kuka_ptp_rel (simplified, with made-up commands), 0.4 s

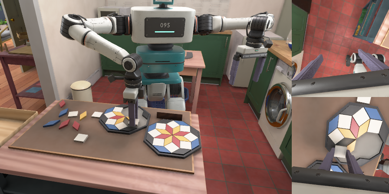R joints 99 37 -115 99 -85 70 -14, 464 -176 45, 0 0 -100, -96 27 0, 40. L joints 114 81 -106 123 -82 95 -127, 350 360 166, 0 0 -100, 20 -98 0, 128. Torso joints 254. Base. Camera 1180 -199 545, -88 9 -48, 10 100 1

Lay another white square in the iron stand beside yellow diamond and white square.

R: PTP_REL {A1 -0.30, A2 -0.08, A3 -0.04, A4 -0.08, A5 -0.23, A6 -0.20, A7 -0.75}
R: GRIP(36.0)
